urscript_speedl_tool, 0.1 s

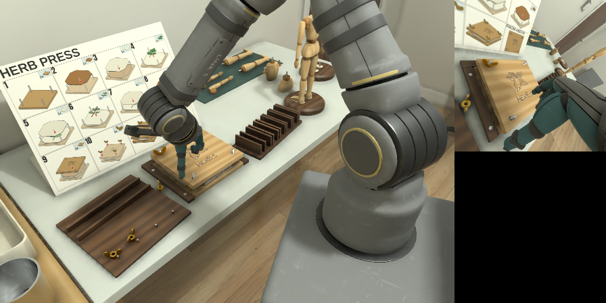R -88 494 611, 0 100 0, 34 0 94, 60, tips 13 -10 103, 13 89 104, 5 36 63. Base. Camera 586, -2 61 79, 100 2 0

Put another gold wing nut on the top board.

speedl(in_tool([0.007, -0.008, 0.002, 0.00, 0.00, 0.09]), a=5)
rq_move(73)
set_thumb([0.007, 0.034, 0.009])
set_index([0.001, -0.032, 0.011])
set_middle([0.000, 0.000, 0.000])
set_base([0.000, 0.000, 0.00])
